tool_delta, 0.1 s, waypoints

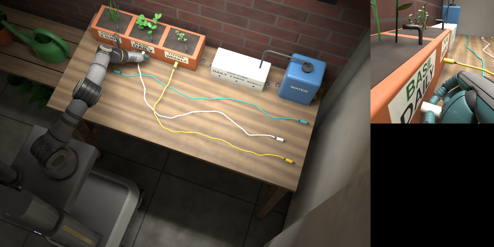R -209 1691 1028, 26 76 60, 92 0 -40, 3, tips 12 28 90, 15 48 93, 6 38 53. Base. Camera 2570, -1 93 38, 100 1 0

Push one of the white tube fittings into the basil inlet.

R501499501501500499497t499500500i500499500m500500500 B500501500
